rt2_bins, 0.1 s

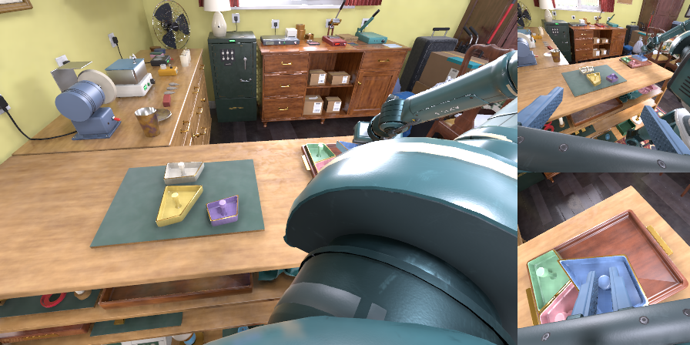R 185 -741 103, 28 -58 -77, -90 -44 0, 17. L 356 287 364, 19 -94 -28, -98 -16 -13, 110. Base. Head -52 40. Camera 81 -68 492, 47 -61 -64, -79 -61 0

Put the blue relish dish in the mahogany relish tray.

0 129 128 122 128 128 128 254 128 128 128 128 128 128 0 128 128 128 128 128
